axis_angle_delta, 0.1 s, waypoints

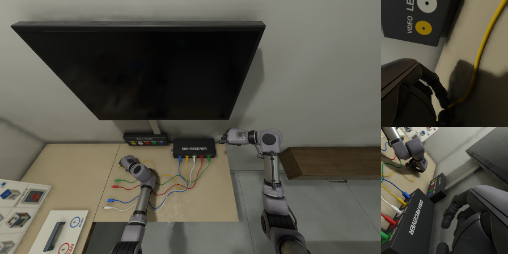R 559 -188 197, 31 27 -91, 8 95 30, 10, tips 16 29 108, 22 64 109, 5 43 74, -11 40 66, -27 38 60. L 495 410 4, -11 66 -74, -91 -38 -20, 0, tips 15 -37 109, 21 -53 110, 5 -44 68, -11 -40 60, -27 -38 55. Base. Head 0 55. Camera 233 0 809, 58 0 -82, 0 -100 0

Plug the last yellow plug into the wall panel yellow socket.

right position: 0.0 -0.1 0.0; rotation: 0.18 -0.80 -0.58 0.5; gripper: 1.1; thumb: 0.0 0.0 0.1; index: 0.0 0.0 0.0; middle: 0.0 0.0 0.0; ring: 0.0 0.1 -0.1; little: 0.0 0.0 -0.1
left position: 0.0 0.0 1.5; rotation: -0.16 0.08 -0.98 5.1; thumb: 0.2 -0.8 -0.3; index: -0.1 0.7 -0.4; middle: 0.0 -0.1 -0.4; ring: 0.0 -0.2 -0.3; little: 0.0 -0.1 -0.3
base: 0.0 -0.1 0.0
head: -0.8 0.2
